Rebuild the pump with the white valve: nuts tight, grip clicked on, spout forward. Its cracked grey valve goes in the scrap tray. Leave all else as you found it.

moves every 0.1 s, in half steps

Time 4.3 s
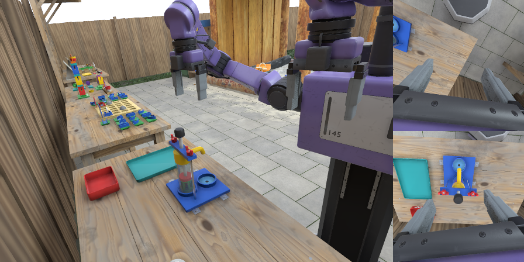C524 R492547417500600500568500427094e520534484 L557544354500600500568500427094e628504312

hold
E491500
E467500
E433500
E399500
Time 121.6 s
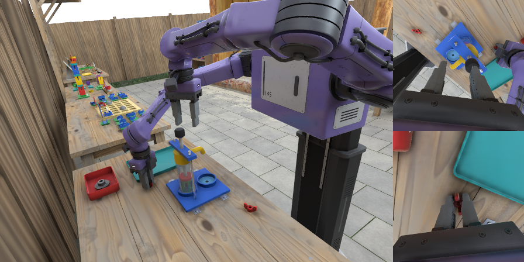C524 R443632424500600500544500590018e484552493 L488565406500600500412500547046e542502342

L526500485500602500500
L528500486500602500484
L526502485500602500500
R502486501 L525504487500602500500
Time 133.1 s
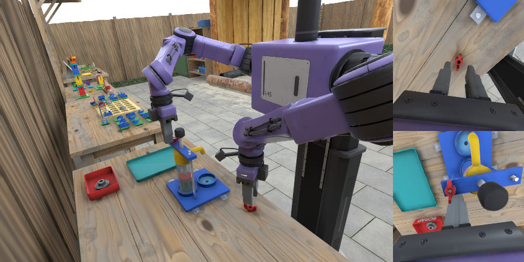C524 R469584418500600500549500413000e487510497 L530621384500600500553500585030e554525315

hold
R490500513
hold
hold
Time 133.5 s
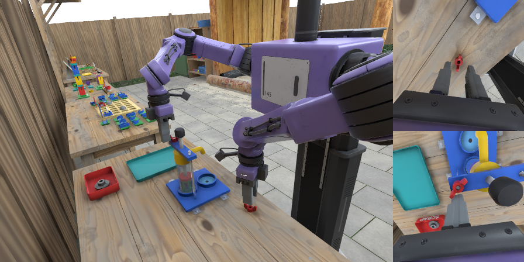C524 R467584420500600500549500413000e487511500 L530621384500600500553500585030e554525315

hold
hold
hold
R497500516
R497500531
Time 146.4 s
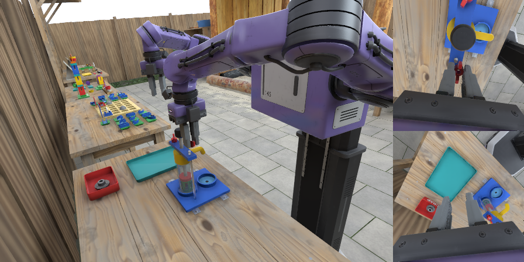C524 R459556468500600500598500480030e505518536 L489578398501600500587499549018e543505335

L494500499
hold
hold
hold
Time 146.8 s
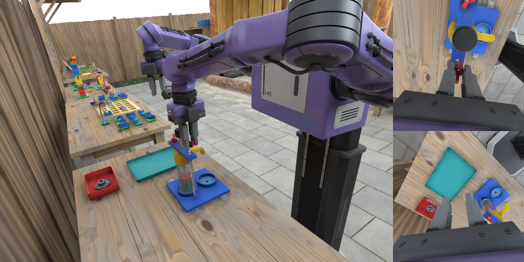C524 R459556468500600500598500480030e505518536 L489578397500600500587500549018e543505336

L499504502
L497508501
L497510501
L495512502
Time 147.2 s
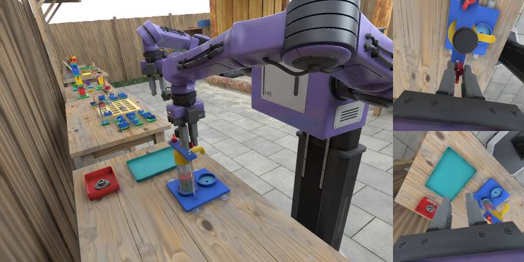C524 R459556468500600500598500480030e505518536 L489579398500600500587500549018e543506336

L495512502
L495512502
L496512500
L497514501
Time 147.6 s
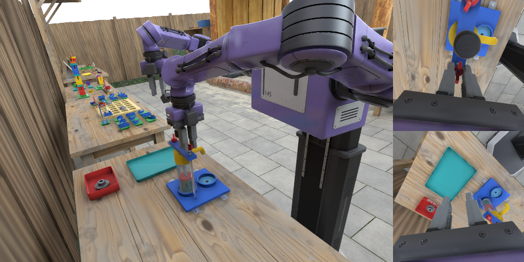C524 R459556468500600500598500480030e505518536 L488581398500600500587500549018e542507337

L498514499
L500516500
L500514500
L502514501
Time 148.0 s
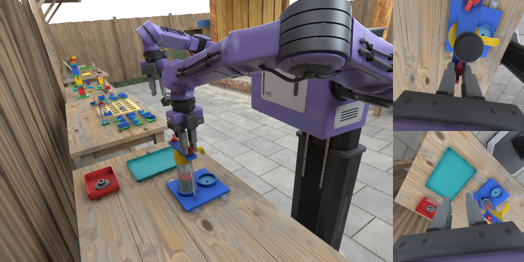C524 R459556468500600500598500480030e505518536 L488584398500600500587500549018e541508337

L500510500
hold
L500502500
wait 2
L500502500500528500500
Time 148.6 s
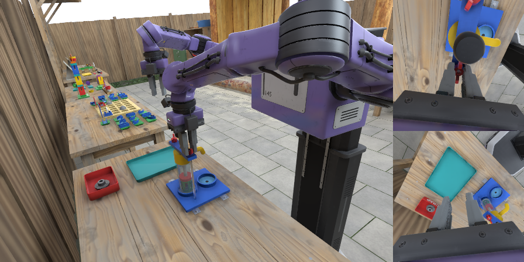C524 R459556468500600500598500480030e505518536 L488585398500600500587500549018e541509337

L500502500500558500500
L500502500500590500500
L500502500500612500500
L500502500500624500500
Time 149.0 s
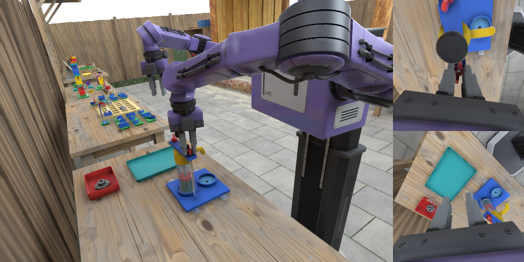C524 R459556468500600500598500480030e505518536 L488585398500600500599500513018e541508337

L500502500500630500500
L500502500500630500500
L502502501500630500500
L502502501500620500500
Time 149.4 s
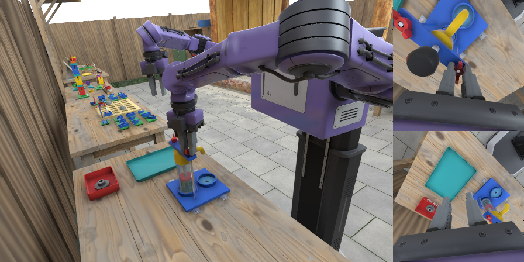C524 R459556468500600500598500480030e505518536 L488585398500600500584500446018e541508337

L502502501500604500500
L502502501500570500500
L502502501500540500500
hold
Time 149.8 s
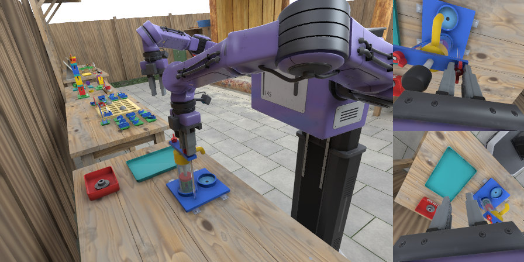C524 R459556468500600500598500480030e505518536 L488585398500600500551500414018e541508337

hold
hold
hold
L502502501500500500512
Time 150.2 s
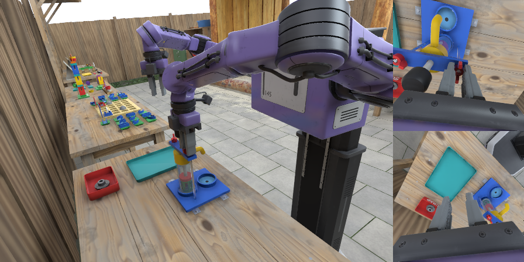C524 R459556468500600500598500480030e505518536 L488585398500600500549500413018e541508337

hold
hold
hold
L501488498
L501466498
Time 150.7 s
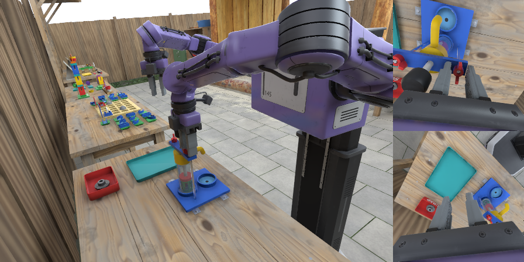C524 R459556468500600500598500480030e505518536 L488584398500600500549500413030e541508337

L503456493
L508466486
L515484476500500500470
L517494471
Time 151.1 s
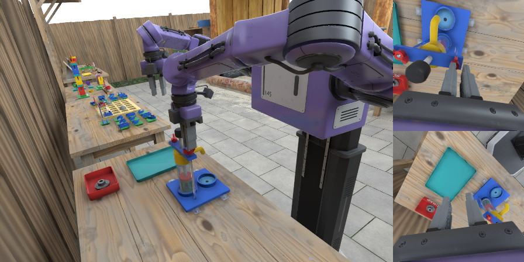C524 R459556468500600500598500480030e505518536 L489579396500600500549500413000e543505335

L514502473
L510506483
L506514492
L502522496
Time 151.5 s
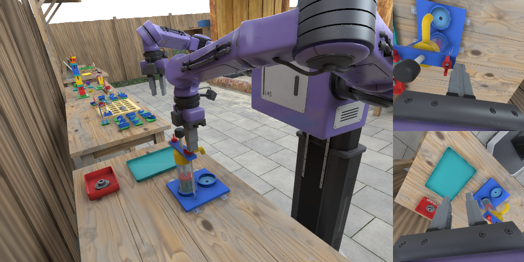C524 R459556468500600500598500480030e505518536 L491580393500600500549500413000e545505332

L493524497
L478520490
L463512490
L455506498
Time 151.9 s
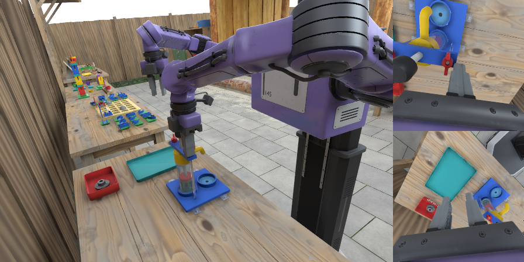C524 R459556468500600500598500480030e505518536 L487583392500600500549500413000e544507333

L456502511
L462500527
L472498538
L483498547
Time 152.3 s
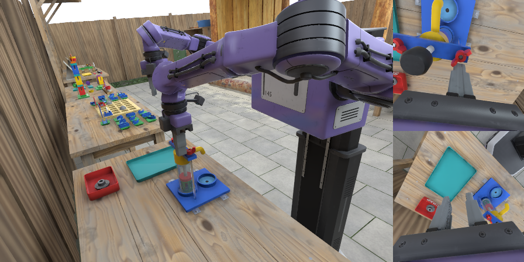C524 R459556467500600500598500480030e505518536 L481583395500600500549500413000e540509338

L500500548
L520502544
L535500535
L546500529
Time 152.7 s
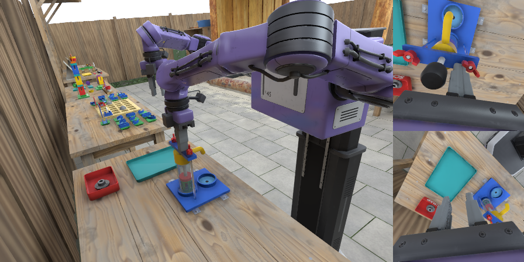C524 R459556468500600500598500480030e505518536 L484584402500600500549500413000e538509341

L549500522
L552500510
L545500492
L540500474
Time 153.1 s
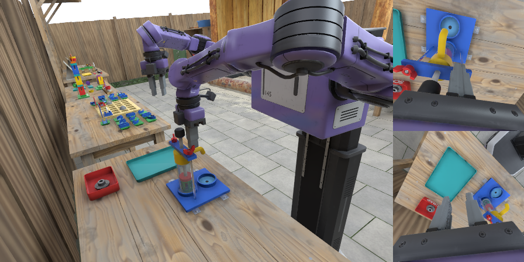C524 R459556468500600500598500480030e505518536 L491584404499600500549500413000e540507339

L530500461
L521500452
L504500451
L484500456
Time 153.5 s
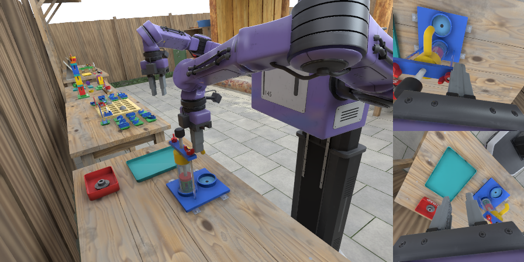C524 R459556468500600500598500480030e505518536 L494584397499600500549500413000e544507333

L469500462
L457500468
L451500476
L450500489
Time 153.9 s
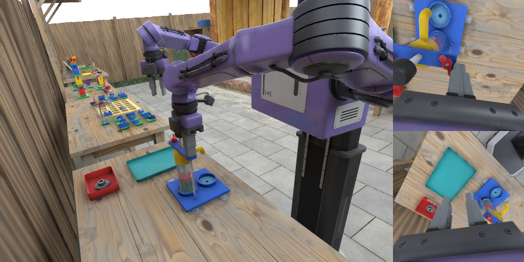C524 R459556468500600500598500480030e505518536 L488584392500600500549500413000e544508332

L454500506
L460500522
L469500536
L478500545
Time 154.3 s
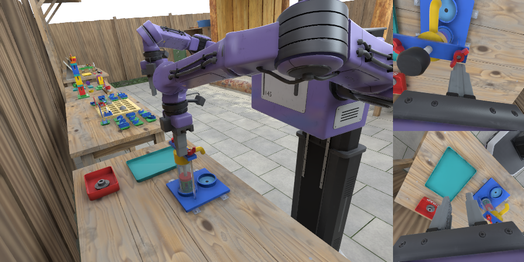C524 R459556467500600500598500480030e505518536 L482584395500600500549500413000e541509337

L494500548
L513502545
L531500540
L540500533
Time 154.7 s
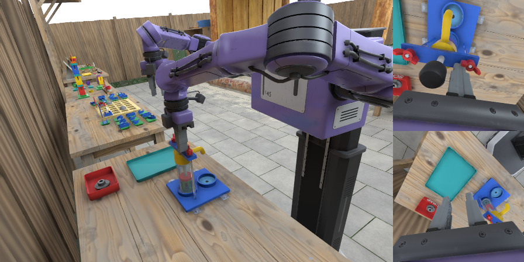C524 R459556468500600500598500480030e505518536 L483584402500600500549500413000e538509341

L548500526
L551500514
L549500498
L542500479
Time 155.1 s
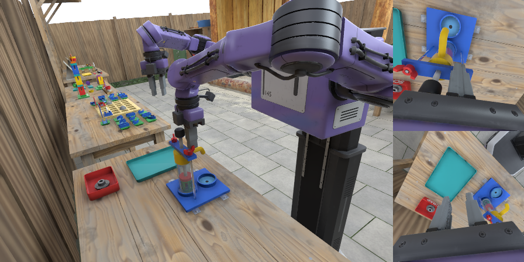C524 R459556468500600500598500480030e505518536 L491584404499600500549500413000e540508340

L533500475
L520500478
hold
hold
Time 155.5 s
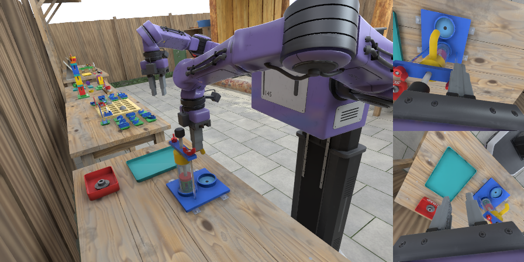C524 R459556468500600500598500480030e505518536 L494584401499600500549500413000e542507336

hold
hold
L503500484
L503500469
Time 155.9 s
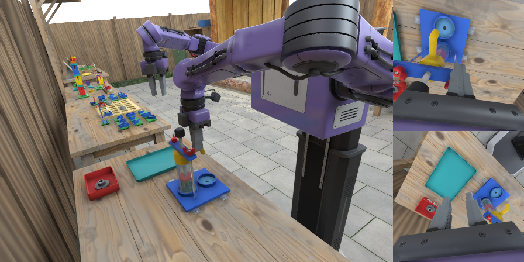C524 R459556468500600500598500480030e505518536 L494584400500600500549500413000e543507335

L494500458
L482500457
L469500462
L457500468
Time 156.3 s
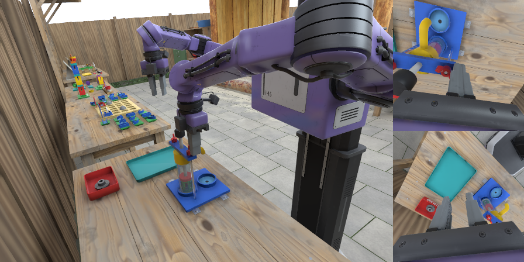C524 R459556468500600500598500480030e505518536 L492584394500600500549500413000e545507332

L451500478500500500500
L449502491
L455500508
L461500524
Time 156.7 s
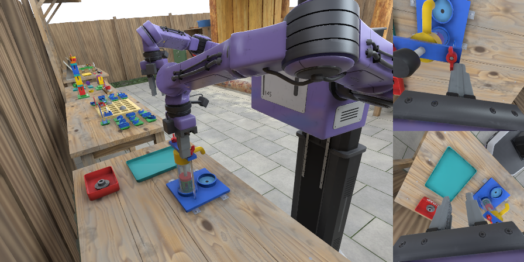C524 R459556467500600500598500480030e505518536 L484584392500600500549500413000e542509334

L470500539
L480500546
L497500547
L515500544
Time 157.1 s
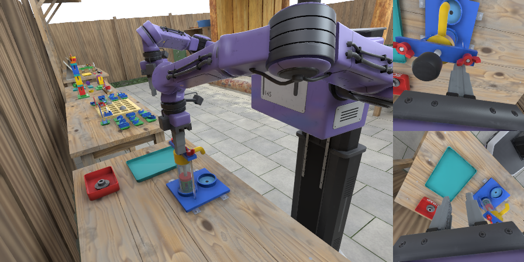C524 R459556468500600500598500480030e505518536 L481584399500600500549500413000e539510340

L531500538
L543500532
L550500525
L553500515
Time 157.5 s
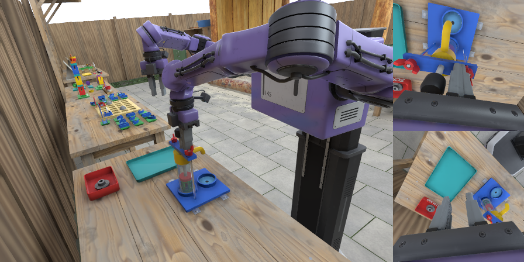C524 R459556468500600500598500480030e505518536 L487584404500600500549500413000e539509341

L547500497
L539498480
L527484479
L513470482
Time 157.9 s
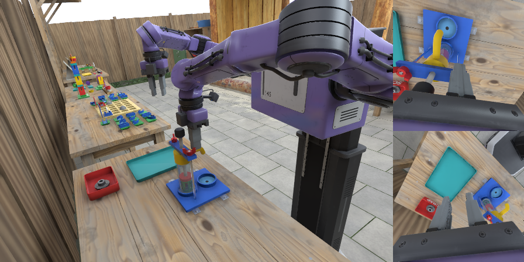C524 R459556468500600500598500480030e505518536 L493583402500600500549500413000e541508337

L485466480
L461474474500492500500
L458486477500456500500e499494508
L470494484500414500530
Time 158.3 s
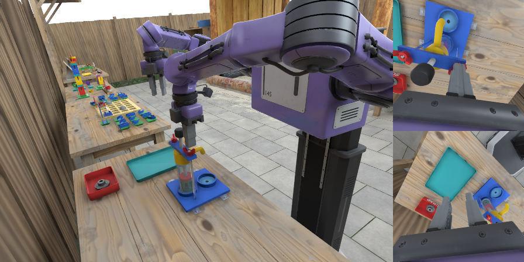C524 R459556468500600500598500480030e505518536 L489579398500600500558500419000e543506336

L487498494500382500500
L496498498500366500500
L500500500500360500500
L500500500500358500500
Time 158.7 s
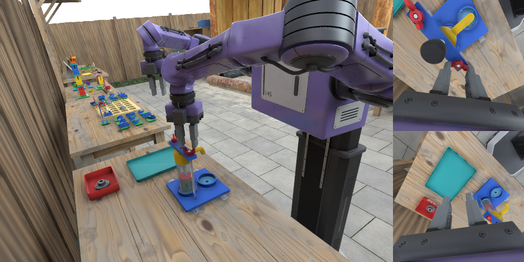C524 R459556468500600500598500480030e505518536 L488579398500600500597500477030e542506337

L500500500500356500500
L500500500500358500500
L503500499500358500500
L503500499500362500500
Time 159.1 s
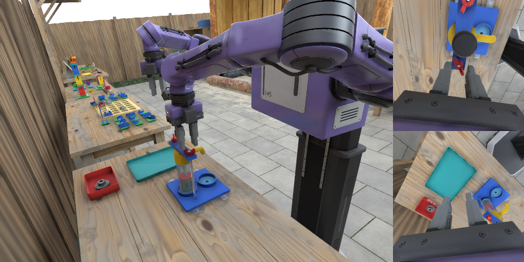C524 R459556468500600500598500480030e505518536 L488579398500600500585500552030e542506337

L503506499500378500500
L500512500500402500500
L500524500500438500500
L500530500
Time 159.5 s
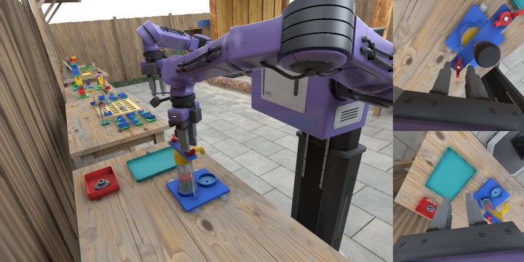C524 R459556468500600500598500480030e505518536 L488581398500600500548500588030e542507337

L500532500
L500526500
hold
hold
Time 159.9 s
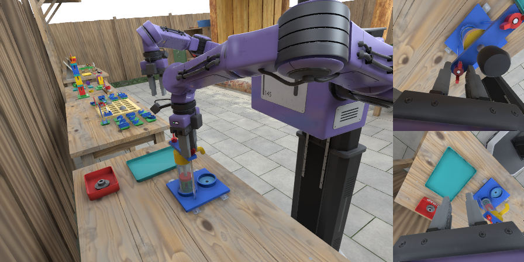C524 R459556468500600500598500480030e505518536 L488585398500600500546500589030e541509336

L500502500
hold
hold
L500500500500500500470
hold
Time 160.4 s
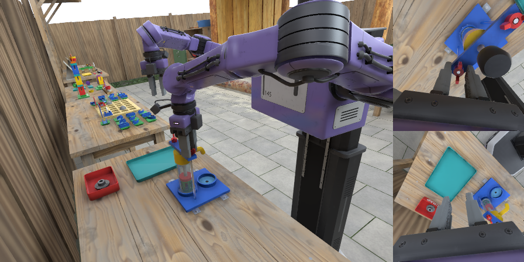C524 R459556468500600500598500480030e505518536 L488586398500600500546500589018e541509336

hold
hold
L500500500500520500500
L500500500500556500500
L500500500500580500500
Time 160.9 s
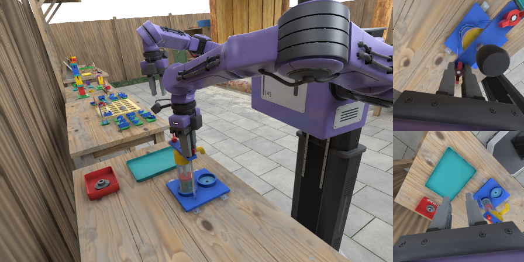C524 R459556468500600500598500480030e505518536 L488586398500600500554500584018e541509337

L500500500500580500500
L500500500500568500500
L500500500500556500500
L500500500500552500500
